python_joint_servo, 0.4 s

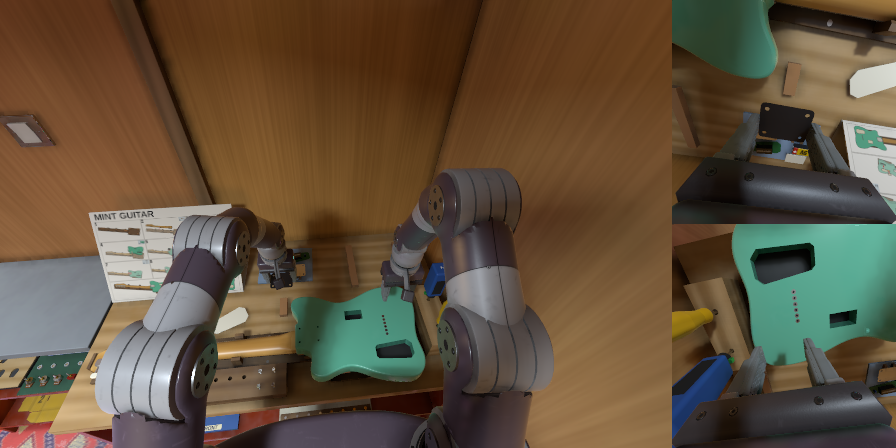R joints 4 31 14 108 0 26 -4, 436 -217 161, 1 0 -100, 0 100 0, 54. L joints -11 40 31 68 -3 31 11, 554 102 119, 15 0 -99, 2 100 0, 66. Torso joints 763. Base. Camera 25 -9 843, 71 -7 -70, -10 -99 0
right.servo_j([0.074, 0.543, 0.238, 1.888, 0.002, 0.461, -0.076])
right.gripper.move(0.054)
left.servo_j([-0.184, 0.705, 0.540, 1.195, -0.046, 0.549, 0.197])
left.gripper.move(0.066)
torso.move(0.763)
base.move(0.000, 0.000, 0.000)

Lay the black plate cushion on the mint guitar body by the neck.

right.servo_j([0.074, 0.543, 0.238, 1.888, 0.002, 0.460, -0.076])
left.servo_j([-0.344, 0.466, 0.699, 1.472, -0.120, 0.369, 0.446])
left.gripper.move(0.061)
